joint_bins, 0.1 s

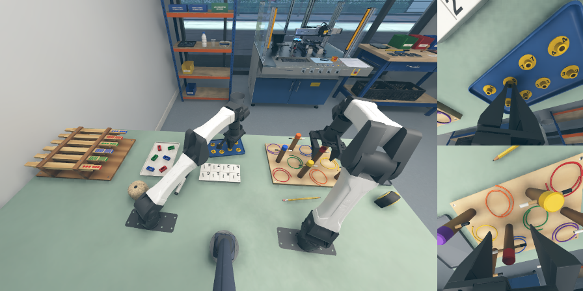R joints -17 23 78 79 90 -14, 375 -409 917, 1 1 -100, 6 100 1, 75. L joints 35 73 11 87 89 -4, 475 11 823, 13 -10 -99, 62 78 0, 11. Camera -81 9 1444, 67 8 -74, 12 -99 0

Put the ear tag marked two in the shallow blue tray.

128 128 128 128 128 128 255 128 128 128 128 128 128 101
